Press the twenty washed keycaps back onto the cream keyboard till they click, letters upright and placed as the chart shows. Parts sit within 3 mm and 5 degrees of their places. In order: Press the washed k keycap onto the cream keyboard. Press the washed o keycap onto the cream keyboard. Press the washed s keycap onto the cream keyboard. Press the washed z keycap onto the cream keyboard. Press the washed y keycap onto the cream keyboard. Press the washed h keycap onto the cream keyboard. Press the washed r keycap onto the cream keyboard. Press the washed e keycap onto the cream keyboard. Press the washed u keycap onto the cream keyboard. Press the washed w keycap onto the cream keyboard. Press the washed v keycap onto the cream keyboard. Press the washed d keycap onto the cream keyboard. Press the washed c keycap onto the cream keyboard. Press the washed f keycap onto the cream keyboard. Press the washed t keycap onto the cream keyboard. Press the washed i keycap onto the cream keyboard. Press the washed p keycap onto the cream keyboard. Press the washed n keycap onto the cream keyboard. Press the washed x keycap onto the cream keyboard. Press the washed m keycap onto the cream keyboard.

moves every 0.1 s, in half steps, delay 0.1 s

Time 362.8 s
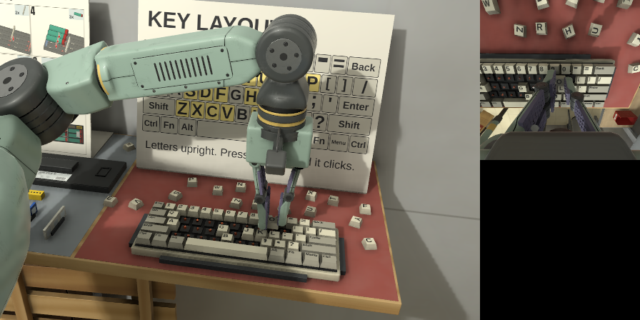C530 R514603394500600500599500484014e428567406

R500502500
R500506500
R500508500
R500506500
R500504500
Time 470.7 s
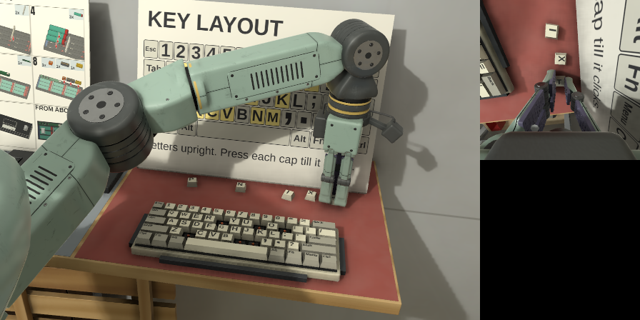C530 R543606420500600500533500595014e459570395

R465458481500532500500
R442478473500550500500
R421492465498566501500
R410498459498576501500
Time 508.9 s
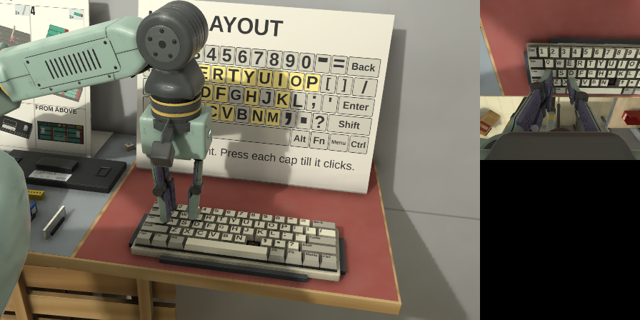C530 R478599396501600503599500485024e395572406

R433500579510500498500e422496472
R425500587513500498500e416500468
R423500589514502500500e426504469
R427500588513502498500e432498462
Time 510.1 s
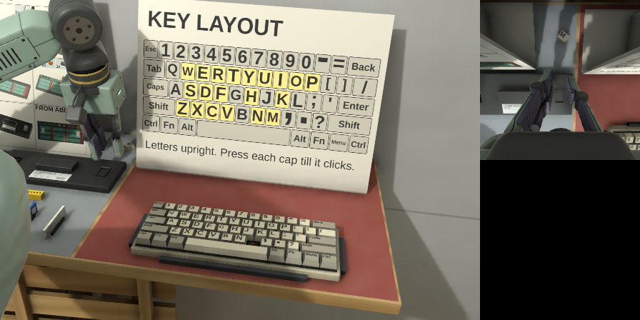C530 R444605444504597524599500483024e365580396

R515502521
R512500514
hold
hold
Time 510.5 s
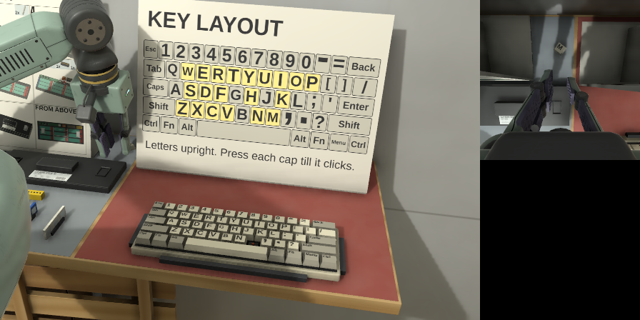C530 R446605447504597524599500483024e368580397

R500500500
hold
R503500500
R509500499
R515500497
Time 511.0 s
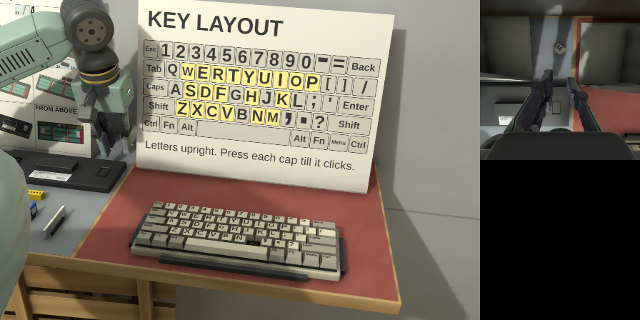C530 R447605447504597525599500483024e368580398

R518500497
R515500497
R515500497
R518500497
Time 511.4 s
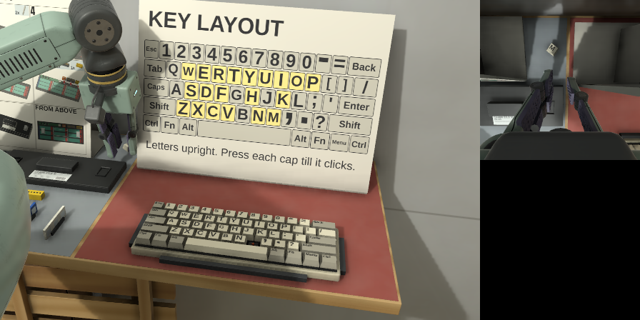C530 R450605447504597525599500483024e370579399

R518500497
R518500497
R516500498
R516502498
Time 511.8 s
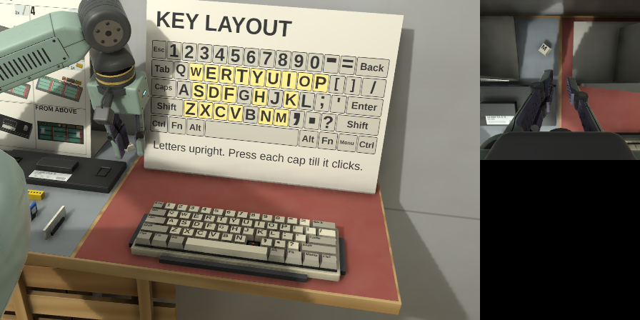C530 R454605446504597525599500483024e373578400

R517502496
R515500497
R510500498
R502500499
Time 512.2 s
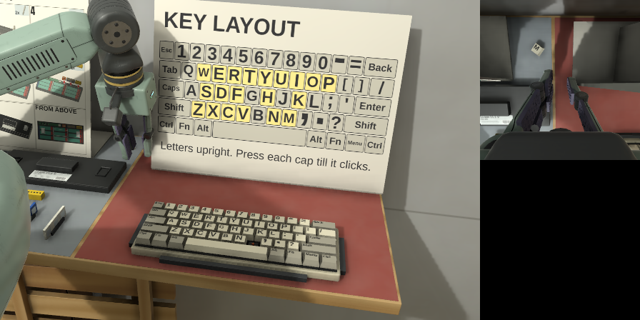C530 R457605446504597525599500484024e375578401

R487500502
R475500506
R479500505
hold
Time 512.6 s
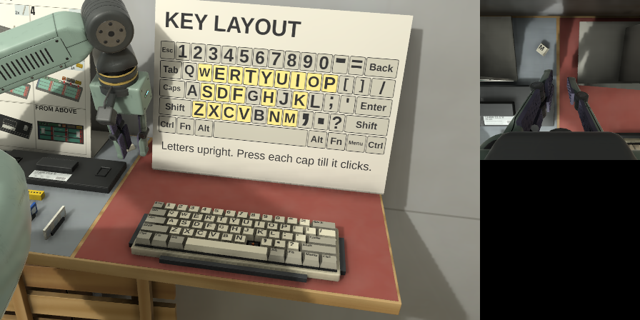C530 R453605446504597525599500483024e372579400

hold
hold
R493494500496508501500
R486488505492518503500
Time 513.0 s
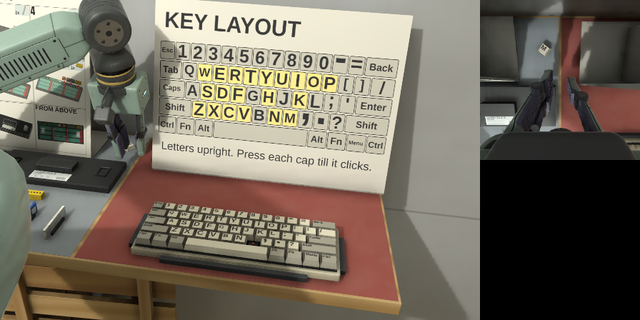C530 R453605446504597524598500483024e373579400

R484484512491526504500
R484484516489532505500e507488500
R489488522487534506500e513478498
R495490528490536507500e523484505
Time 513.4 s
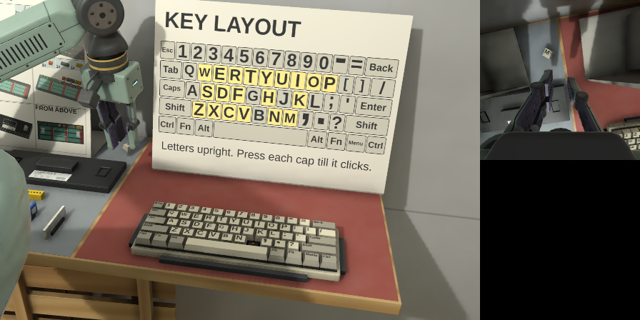C530 R449601450505599514592501460024e374577400

R500496532493534507500
R501500533493532507500
R506500533493530507500
R506500530495528506500
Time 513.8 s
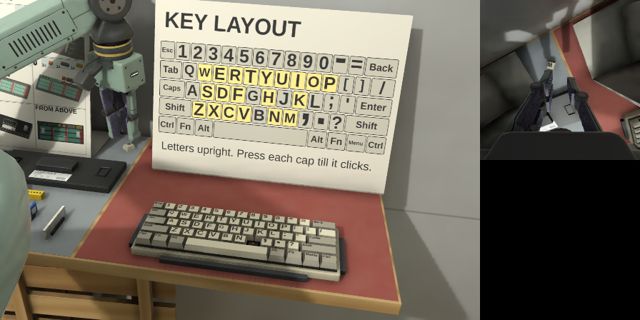C530 R450601457503600507579502439024e382576403

R502500528496522505500
R498500521500516503500
R498500511501508502500
hold
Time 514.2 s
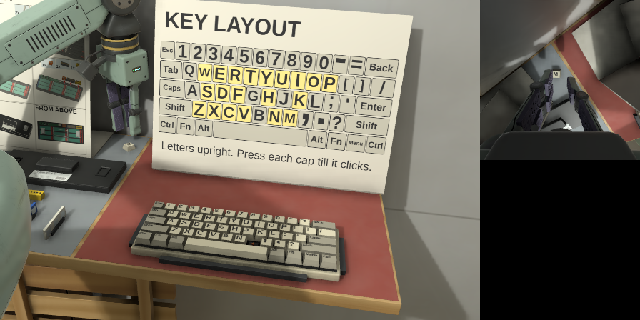C530 R450601461501600505570503429024e386577405

hold
R497508502500502500500
R493516505500504500500
R493524507500504500500
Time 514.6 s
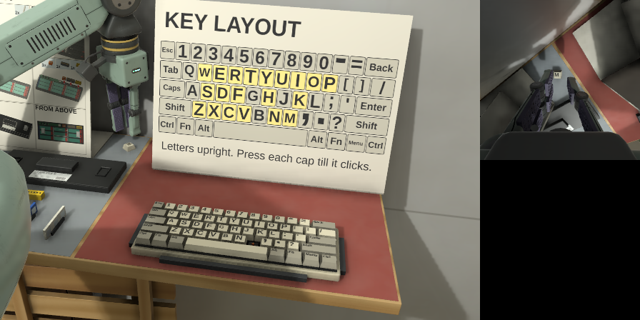C530 R449603461501600505569503428024e385577405

R495528506500504500500
R497530502
R498528501
R500520500
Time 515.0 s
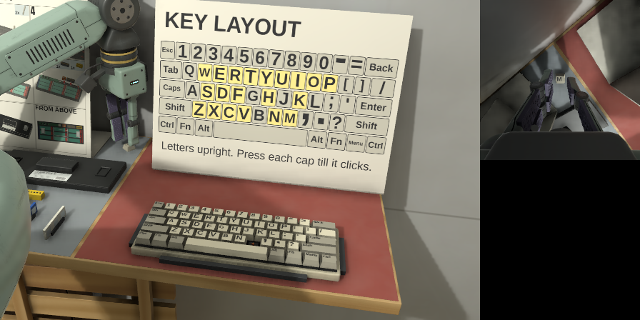C530 R449608462501600505568503427024e384580406

R500512500
R500506500
hold
hold
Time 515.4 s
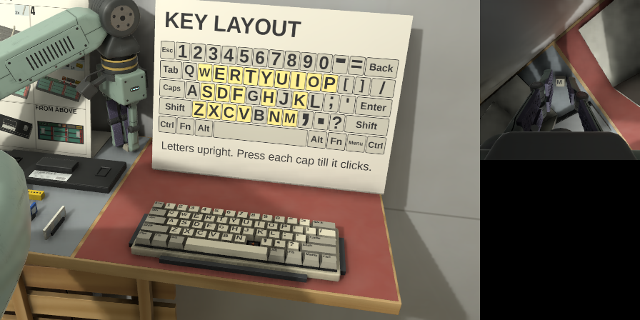C530 R448610462501600505568503427024e383582406

R502500499500500500476
hold
hold
hold
hold
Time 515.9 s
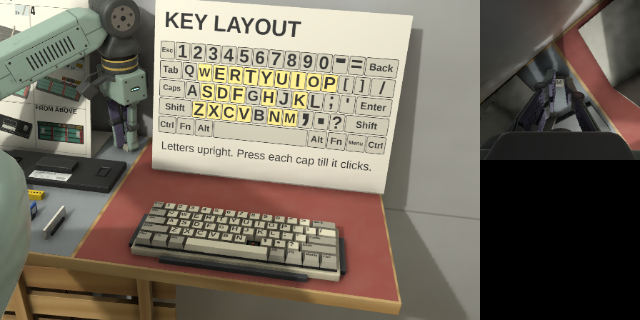C530 R449610462501600505568503427015e383582406

hold
hold
hold
R500474500
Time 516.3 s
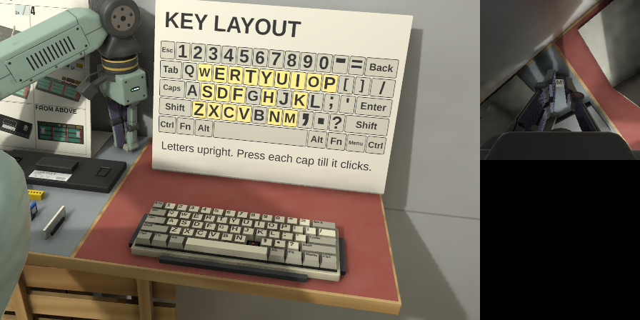C530 R449610462501600505568503427014e383582406

R500448500
R502452499
R502470496e511494502
R505488489e502504503
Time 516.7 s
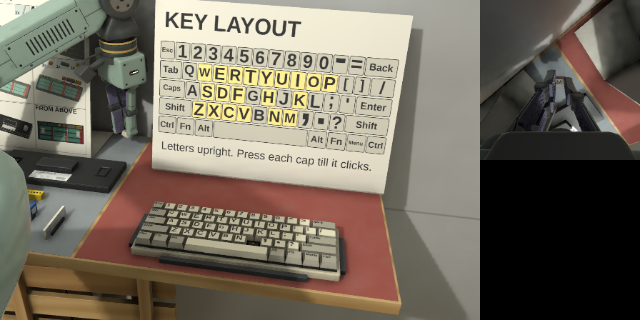C530 R449602462501600505568503427014e385578405

R506496481
R502500472
R499500467
R496500466
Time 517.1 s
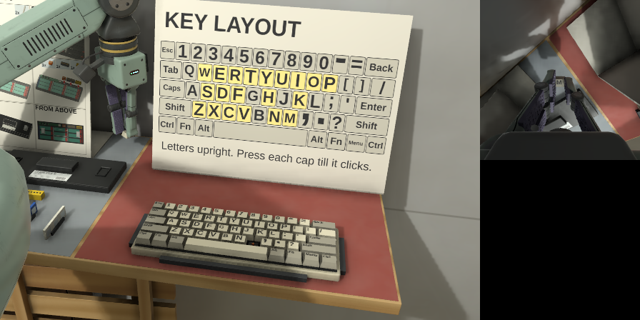C530 R449601456501600505568503427014e383578405

R494500467
R491500467e477490485
R489498466e473474475
R489492456498496501500e472476474
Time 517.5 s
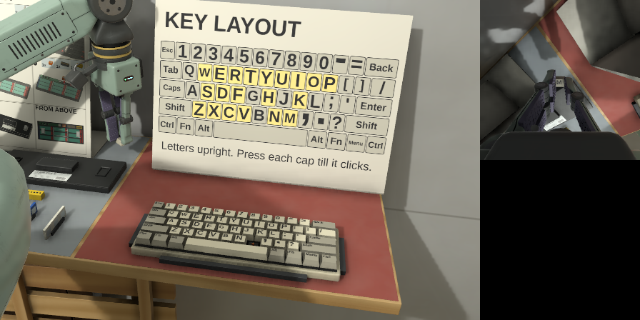C530 R448601449501600505568503427014e378576401

R496486446499490498500e476482480
R523490432497484500500
R551494420497478500500
R577498414497476500500
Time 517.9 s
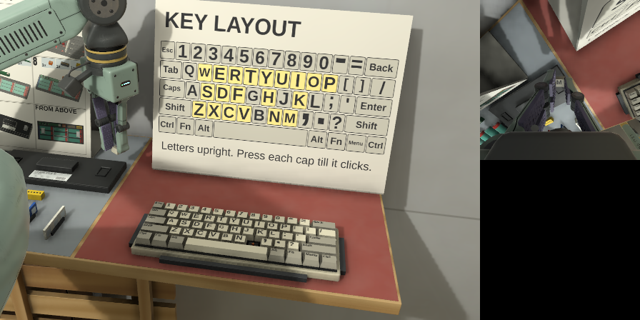C530 R452599435500600505576503435014e375572398

R589500411496474498500e547478511
R594500412496472498500e556478514
R597500412496472498500
R600500412497472500500e577472512
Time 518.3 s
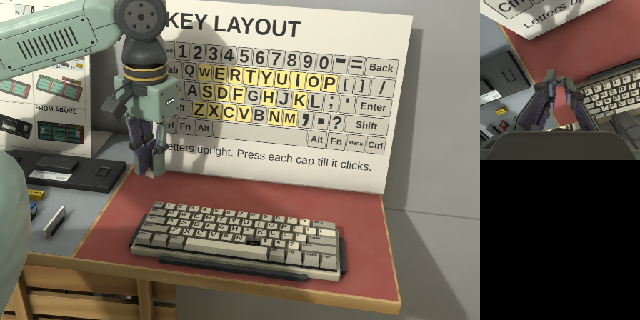C530 R472599416500600503588501452014e387566400

R599500415497472500500e587494522
R601500414496472498500e597500522
R598500416496474498500e598502517
R590500422499476498500e594504512
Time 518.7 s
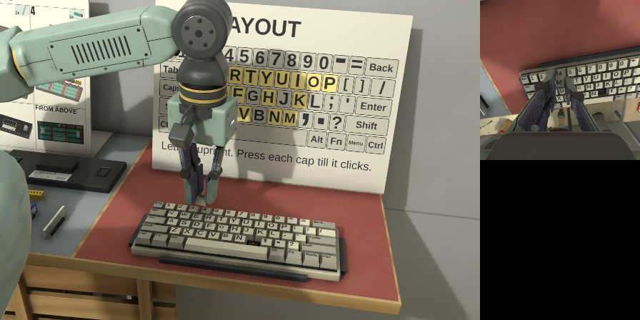C530 R493599397500600501596501471014e408564404

R573502437499478498500e578498504
R555508454499484498500e559508505
R540514467499488498500e549522510
R520520483e525524512
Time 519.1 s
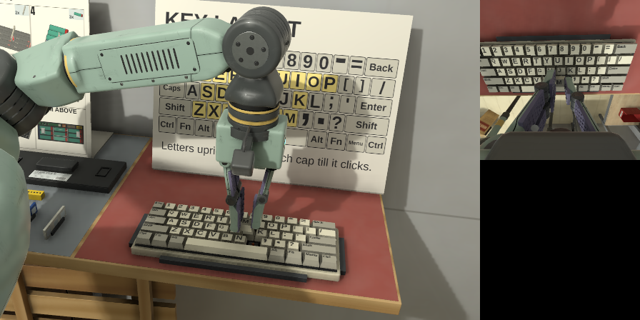C530 R506601386500600501599500483014e422566406

R507518495
R500512500
hold
hold
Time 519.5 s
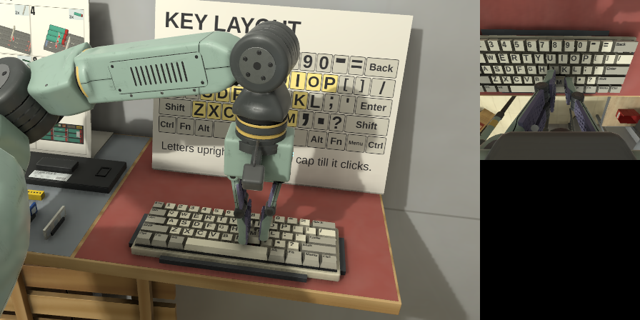C530 R507603386500600500599500484014e423568407

hold
R500502500
R500506500
R500508500
R500506500
R500504500
